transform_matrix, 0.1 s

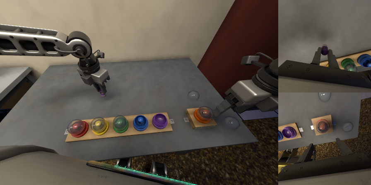R 310 -250 158, 0 1 -100, 30 -95 -1, 74. L 369 241 96, 0 1 -100, -26 -97 -1, 22. Base. Head 10 51. Camera 115 13 431, 62 11 -77, 18 -98 0
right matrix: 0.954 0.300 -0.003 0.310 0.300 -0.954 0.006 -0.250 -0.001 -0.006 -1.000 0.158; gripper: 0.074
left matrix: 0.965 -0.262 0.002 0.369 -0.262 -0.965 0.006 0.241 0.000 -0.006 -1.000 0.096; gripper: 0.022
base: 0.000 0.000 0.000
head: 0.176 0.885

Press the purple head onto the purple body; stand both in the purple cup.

right matrix: 0.954 0.300 -0.002 0.310 0.300 -0.954 0.006 -0.250 -0.001 -0.006 -1.000 0.158
left matrix: 0.965 -0.262 0.000 0.355 -0.262 -0.965 0.001 0.185 0.000 -0.001 -1.000 0.102; gripper: 0.000
head: 0.173 0.883
